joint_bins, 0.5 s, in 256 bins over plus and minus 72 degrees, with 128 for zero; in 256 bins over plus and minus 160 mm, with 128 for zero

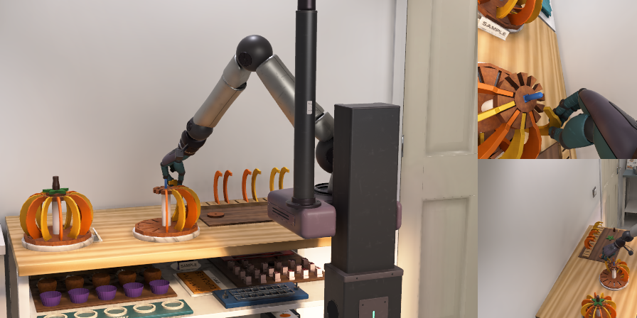R joints -57 41 -29 97 40 5 -51, 567 310 146, 29 -26 -92, 70 72 2, 3, tips 15 39 125, 24 56 125, 6 57 125, -10 40 62, -21 40 56. Torso joints 771. Base. Camera -1805 968 637, 93 -34 -17, -34 -94 0

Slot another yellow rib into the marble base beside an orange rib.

128 126 132 133 127 118 125 0 128 128 128 128 128 128 128 128 128 128 128 128 128 128 128 128 128 128 128
